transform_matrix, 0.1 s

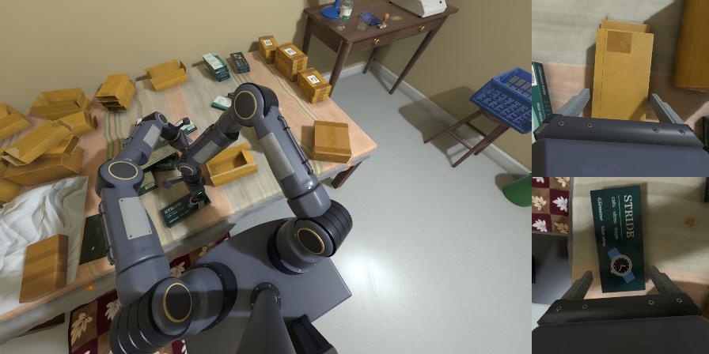R 432 115 49, -5 27 -96, 98 18 0, 103. L 687 53 52, 1 -34 -94, -100 -2 0, 110. Camera 32 -28 767, 43 -21 -88, -44 -90 0
right matrix: -0.170 0.984 -0.049 0.432 0.948 0.176 0.266 0.115 0.270 -0.001 -0.963 0.049; gripper: 0.103
left matrix: 0.021 -1.000 0.012 0.687 -0.939 -0.024 -0.344 0.053 0.344 -0.004 -0.939 0.052; gripper: 0.110

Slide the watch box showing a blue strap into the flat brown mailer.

right matrix: -0.170 0.984 -0.047 0.433 0.947 0.176 0.269 0.115 0.273 0.001 -0.962 0.044; gripper: 0.099
left matrix: 0.022 -1.000 0.013 0.687 -0.939 -0.025 -0.344 0.053 0.344 -0.004 -0.939 0.046
